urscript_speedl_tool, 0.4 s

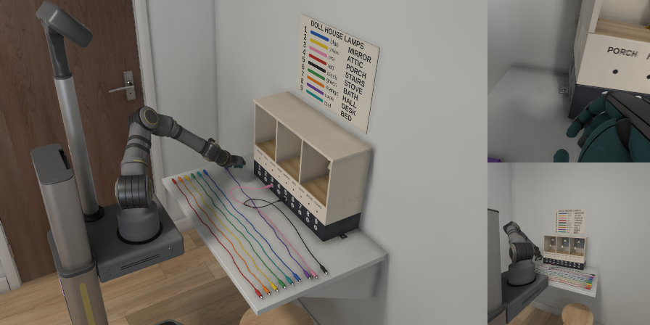R -40 1134 1743, -11 83 55, 99 3 14, 8, tips 14 24 91, 14 55 92, 5 36 62. Base. Camera 1189, 0 54 84, 100 0 0

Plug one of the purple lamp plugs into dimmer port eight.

speedl(in_tool([0.040, -0.027, 0.091, 0.22, -0.03, -0.43]), a=5)
rq_move(227)
set_thumb([0.000, 0.000, 0.000])
set_index([0.000, 0.000, 0.000])
set_middle([0.000, 0.000, 0.000])
set_base([0.000, 0.000, 0.000])
